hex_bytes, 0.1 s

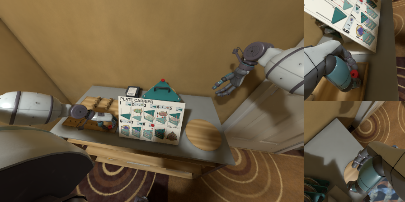R 422 418 507, -71 70 -8, 70 71 4, 44, tips 22 26 153, 30 90 154, 6 90 154. L -313 677 392, 0 100 -1, -90 -1 -44, 27, tips 21 -32 153, 29 -78 155, 6 -81 155. Base. Head 22 46. Camera 707, 0 72 70, 100 0 0

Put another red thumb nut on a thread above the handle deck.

800800800800800800A17800800800800800800800800800800800800800800800ADF7FF7F0800800800800800800800800800800800800
